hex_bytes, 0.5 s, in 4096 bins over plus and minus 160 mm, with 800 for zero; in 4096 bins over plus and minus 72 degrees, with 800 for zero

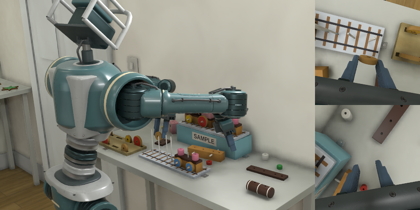R 253 675 1636, 25 97 3, 9 0 -100, 36. L -28 677 1815, -20 96 -18, -67 0 74, 38. Base. Camera 762, -2 29 96, 100 6 0

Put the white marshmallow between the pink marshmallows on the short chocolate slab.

C5373A9CC9128D750AAC276D18A88A800800800ABE800800800
